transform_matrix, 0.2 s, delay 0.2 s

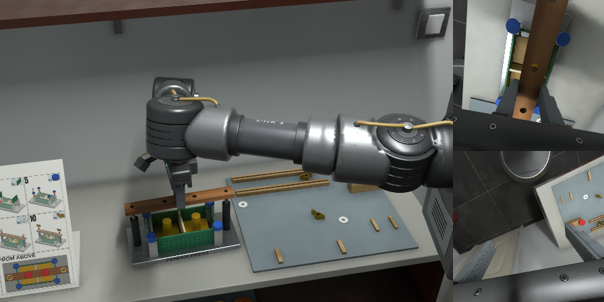R 382 -62 450, 0 0 -100, 0 100 0, 110. L 366 662 140, 0 0 -100, 97 26 0, 31. Base. Camera -712 527 1066, 81 2 -59, 1 -100 -1
right matrix: -1.000 0.000 -0.001 0.382 0.000 1.000 0.000 -0.062 0.001 0.000 -1.000 0.450; gripper: 0.110
left matrix: -0.257 0.966 0.002 0.366 0.966 0.257 0.004 0.662 0.003 0.003 -1.000 0.140; gripper: 0.031
base: 0.000 0.000 0.000

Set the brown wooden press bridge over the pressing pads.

right matrix: -1.000 0.000 -0.001 0.381 0.000 1.000 0.001 -0.062 0.001 0.001 -1.000 0.450
left matrix: -0.258 0.966 0.002 0.366 0.966 0.258 0.004 0.662 0.003 0.003 -1.000 0.132; gripper: 0.000
